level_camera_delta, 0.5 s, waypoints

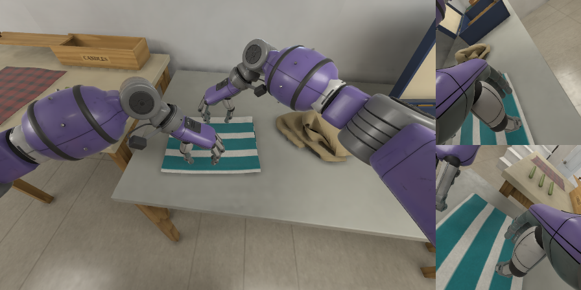R -2 406 425, 0 100 1, -100 0 4, 45, tips 15 17 124, 21 77 126, 4 77 126, -13 77 122. L -42 407 270, 0 100 0, -100 0 -3, 45, tips 15 -17 125, 21 -77 126, 4 -77 126, -13 -78 122. Base. Head 0 52. Camera 512, 0 79 62, 100 0 0

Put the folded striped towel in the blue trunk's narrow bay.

R500503504499500500499t500500500i499500500m500500500r500500500 L500502504500500500499t500500500i500500500m500501500r500500500 B550500500
